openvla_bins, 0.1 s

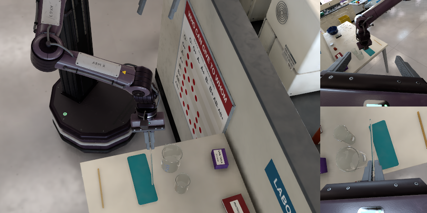R -34 135 1458, 7 86 51, -100 7 1, 5. L -16 -316 1419, -31 94 -13, -87 -22 44, 110. Camera 2200, 7 -55 -83

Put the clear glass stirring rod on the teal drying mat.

120 136 135 122 119 123 0 128 128 128 128 128 128 255
